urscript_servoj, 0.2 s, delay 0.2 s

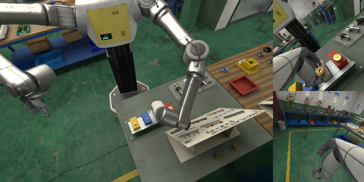R joints 116 72 -125 109 -93 90 -3, 541 -402 337, 35 -12 -93, -49 -87 -7, 51, tips 13 17 134, 26 84 135, 7 84 136, -11 43 71. L joints 68 38 -82 60 -70 98 39, 572 176 112, 0 1 -100, 99 10 0, 33, tips 15 -26 134, 26 -75 135, 7 -75 135, -11 -44 72. Torso joints 839. Base. Camera 886 42 880, -55 3 -84, 18 98 -9
servoj([2.0328, 1.2487, -2.1822, 1.8943, -1.6268, 1.5661, -0.0504]) # right
rq_move(130) # right
set_thumb([0.013, 0.017, 0.134]) # right
set_index([0.026, 0.084, 0.135]) # right
set_middle([0.007, 0.084, 0.136]) # right
set_ring([-0.011, 0.043, 0.071]) # right
servoj([1.1882, 0.6615, -1.4382, 1.0443, -1.2292, 1.7077, 0.6756]) # left
rq_move(174) # left
set_thumb([0.015, -0.026, 0.134]) # left
set_index([0.026, -0.075, 0.135]) # left
set_middle([0.007, -0.075, 0.135]) # left
set_ring([-0.011, -0.044, 0.072]) # left
set_torso([0.839])
set_base([0.000, 0.000, 0.0000])

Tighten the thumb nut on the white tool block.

rq_move(131) # right
set_thumb([0.013, 0.018, 0.134]) # right
set_index([0.026, 0.085, 0.135]) # right
set_ring([-0.011, 0.044, 0.071]) # right
servoj([1.0296, 0.8432, -1.2920, 1.2278, -1.0833, 1.3272, 1.3166]) # left
rq_move(175) # left
set_index([0.026, -0.074, 0.135]) # left
set_middle([0.007, -0.074, 0.135]) # left
set_ring([-0.011, -0.044, 0.071]) # left
